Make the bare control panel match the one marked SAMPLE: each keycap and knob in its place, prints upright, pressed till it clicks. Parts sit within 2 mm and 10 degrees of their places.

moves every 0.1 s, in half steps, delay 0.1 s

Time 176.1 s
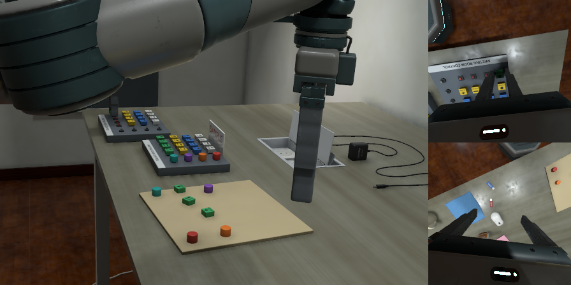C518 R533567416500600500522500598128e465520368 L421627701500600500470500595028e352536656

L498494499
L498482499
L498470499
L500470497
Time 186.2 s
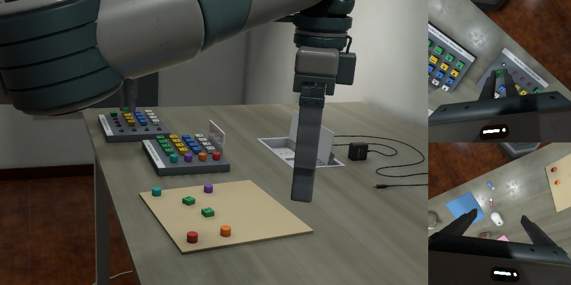C518 R533567416500600500522500598128e465520368 L436612666500600499405500532022e352536656

L436514637503416500500e472496494
L442520622503422500500e487504498
L451524603503432500500
L467530568503448500500
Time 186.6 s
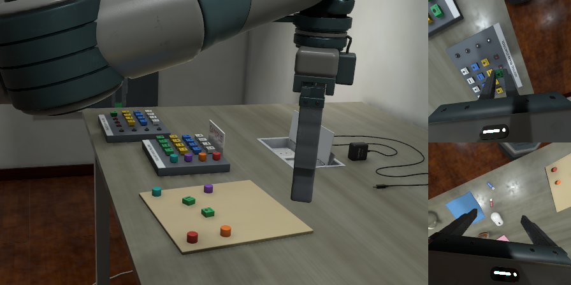C518 R533567416500600500522500598128e465520368 L427616687500600499401500486022e349536655

L481530536503464500500
L493526512
L498516503
L498506499500498500500
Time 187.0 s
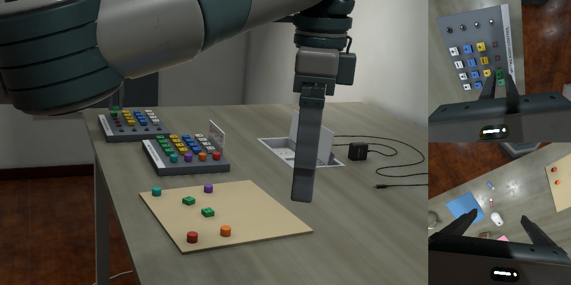C518 R533567416500600500522500598128e465520368 L424620692500600500404500471022e349536655

hold
L498498499
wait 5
L499496494
hold
